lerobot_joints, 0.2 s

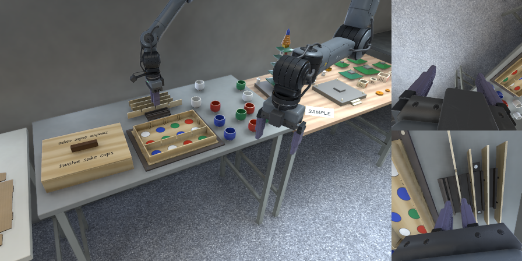R joints -12 37 -10 69 -43 -38 -104, 256 -454 70, 0 0 -100, -42 -91 0, 22. L joints -3 1 -8 101 7 -98 1, 414 206 268, 0 0 -100, 0 -100 0, 94. Torso joints 754. Base. Camera 1028 411 770, -62 -50 -61, -62 78 0
{"right_j1.pos": -12.4, "right_j2.pos": 37.2, "right_j3.pos": -10.3, "right_j4.pos": 68.8, "right_j5.pos": -43.0, "right_j6.pos": -37.7, "right_j7.pos": -104.3, "right_grip.pos": 24, "left_j1.pos": -2.6, "left_j2.pos": 1.3, "left_j3.pos": -8.1, "left_j4.pos": 100.9, "left_j5.pos": 6.8, "left_j6.pos": -98.2, "left_j7.pos": 1.5, "left_grip.pos": 100, "t1.pos": 753.5, "forward.pos": 0.0, "left.pos": 0.0, "turn_left.pos": 0.0}

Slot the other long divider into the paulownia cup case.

{"right_j1.pos": -12.1, "right_j2.pos": 37.5, "right_j3.pos": -10.8, "right_j4.pos": 66.5, "right_j5.pos": -41.9, "right_j6.pos": -35.9, "right_j7.pos": -105.8, "right_grip.pos": 24, "left_j1.pos": -2.6, "left_j2.pos": 1.4, "left_j3.pos": -8.2, "left_j4.pos": 100.9, "left_j5.pos": 6.8, "left_j6.pos": -98.3, "left_j7.pos": 1.5, "left_grip.pos": 100, "t1.pos": 753.1, "forward.pos": 0.0, "left.pos": 0.0, "turn_left.pos": 0.0}
